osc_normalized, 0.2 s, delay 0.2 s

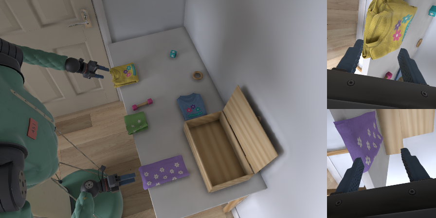R 406 -129 840, 99 0 -14, 14 0 99, 64. L 393 555 854, 77 0 -64, 64 1 77, 60. Base. Camera 451 -537 2155, 14 49 -86, 96 -29 -1

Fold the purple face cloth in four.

[0.012, 0.007, -0.109, -0.004, -0.033, 0.000, -0.17, 0.000, 0.000, 0.000, 0.000, 0.000, 0.000, -0.09, 0.000, 0.000, 0.000]
